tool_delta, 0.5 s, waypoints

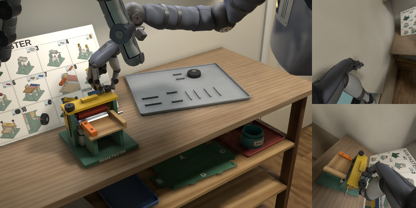R -165 469 964, 0 100 0, -91 0 -42, 19, tips 15 29 124, 24 62 126, 6 64 125, -10 40 60, -21 39 55. L -82 105 286, 0 100 0, 99 0 -12, 96, tips 15 12 123, 21 -106 124, 4 -106 125, -13 -107 122, -28 -104 102. Base. Camera 619, -2 48 88, 100 4 0

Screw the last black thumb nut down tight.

R499500500500499620486t502514496i498492497m500492497r500502496l500501497 L501500500 B500500500
